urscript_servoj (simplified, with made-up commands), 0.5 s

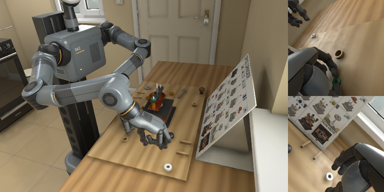R joints 57 59 -37 75 74 -66 1, 728 -337 113, 1 -1 -100, 94 34 1, 38, tips 17 20 124, 26 74 124, 6 74 124, -13 40 67. L joints 80 12 -82 86 44 -66 71, 532 -233 11, 0 0 -100, -87 50 0, 6, tips 17 -29 107, 25 -60 109, 6 -44 71, -13 -40 63. Torso joints 585. Base. Camera 1003 -778 610, -48 71 -52, 85 53 -7
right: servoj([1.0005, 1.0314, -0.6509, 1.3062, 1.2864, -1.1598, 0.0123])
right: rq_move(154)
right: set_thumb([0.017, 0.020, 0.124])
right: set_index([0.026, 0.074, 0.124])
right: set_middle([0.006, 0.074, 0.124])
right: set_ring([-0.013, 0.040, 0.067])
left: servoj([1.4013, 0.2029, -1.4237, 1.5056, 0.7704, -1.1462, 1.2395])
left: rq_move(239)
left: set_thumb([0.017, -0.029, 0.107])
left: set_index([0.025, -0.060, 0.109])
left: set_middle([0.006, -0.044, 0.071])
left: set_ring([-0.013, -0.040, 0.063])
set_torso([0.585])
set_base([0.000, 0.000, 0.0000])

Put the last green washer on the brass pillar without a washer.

right: servoj([1.0000, 1.0321, -0.6506, 1.3076, 1.2864, -1.1599, 0.0130])
left: servoj([1.4219, 0.2125, -1.3949, 1.5232, 0.7958, -1.1749, 1.2262])
left: rq_move(255)
left: set_thumb([0.018, -0.033, 0.106])
left: set_index([0.025, -0.055, 0.107])
left: set_middle([0.006, -0.044, 0.066])
left: set_ring([-0.013, -0.041, 0.059])
set_base([0.000, 0.000, -0.0003])
